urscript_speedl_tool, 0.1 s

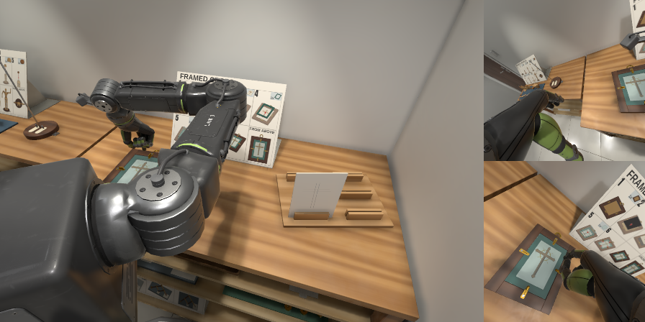R -333 496 612, -11 95 -31, 29 33 90, 0, tips 33 78 94, 29 109 121, 5 40 64, -10 37 59, -21 37 55. L -602 317 484, 0 100 0, 31 0 -95, 96, tips 15 12 123, 21 -106 124, 4 -106 125, -13 -107 122, -28 -104 102. Base. Camera 630, 0 65 76, 100 0 0

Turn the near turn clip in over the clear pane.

speedl(in_tool([-0.044, 0.108, -0.072, -0.22, -0.10, -0.21]), a=5) # right
rq_move(255) # right
set_thumb([0.000, 0.000, 0.000]) # right
set_index([0.000, 0.000, 0.000]) # right
set_middle([0.000, 0.000, 0.000]) # right
set_ring([0.000, 0.000, 0.000]) # right
set_little([0.000, 0.000, 0.000]) # right
speedl(in_tool([0.000, 0.000, 0.000, 0.00, 0.00, 0.00]), a=5) # left
rq_move(0) # left
set_thumb([0.000, 0.000, 0.000]) # left
set_index([0.000, 0.000, 0.000]) # left
set_middle([0.000, 0.000, 0.000]) # left
set_ring([0.000, 0.000, 0.000]) # left
set_little([0.000, 0.000, 0.000]) # left
set_base([0.000, 0.000, 0.00])
